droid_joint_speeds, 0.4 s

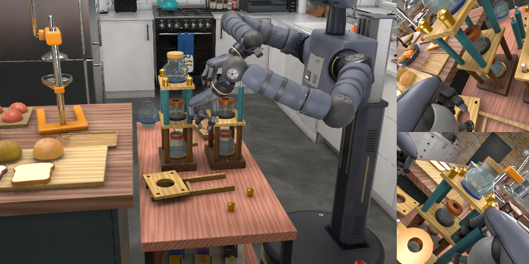R joints 109 11 -94 106 -127 82 -91, 535 80 253, 29 3 -96, 94 17 29, 12, tips 15 30 124, 25 57 126, 6 58 125, -10 42 56, -22 41 51. L joints 75 56 -54 83 89 -76 -17, 609 320 203, 0 0 -100, -76 65 0, 7, tips 15 -31 124, 16 -62 125, 7 -43 74, -10 -40 66, -22 -39 60. Torso joints 588. Base. Camera 865 1621 699, -17 -92 -36, -98 18 0

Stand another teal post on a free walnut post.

[-0.06, -0.01, -0.06, 0.01, -0.07, -0.02, 0.05, 1.00, 0.000, 0.000, 0.000, 0.000, 0.000, 0.000, 0.000, 0.000, 0.000, 0.000, 0.000, 0.000, 0.000, 0.000, 0.000, 0.00, -0.01, 0.00, -0.01, 0.00, 0.00, -0.01, 0.93, 0.000, 0.000, 0.000, 0.000, 0.000, 0.000, 0.000, 0.000, 0.000, 0.000, 0.000, 0.000, 0.000, 0.000, 0.000, 0.000, 0.000, 0.000, 0.000]
